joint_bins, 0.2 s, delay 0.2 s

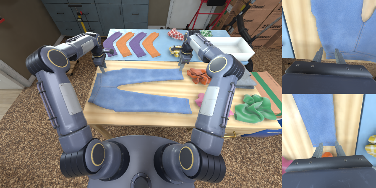R joints 7 59 14 43 -33 80 -83, 657 -263 860, 0 0 -100, 100 -1 0, 40. L joints 9 50 9 59 -28 72 -84, 614 284 860, 0 0 -100, -100 0 0, 40. Torso joints 438. Base. Camera 44 2 1438, 54 2 -84, 3 -100 0

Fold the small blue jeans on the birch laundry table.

129 129 128 129 128 126 128 93 129 129 128 128 128 126 128 93 128 128 128 128
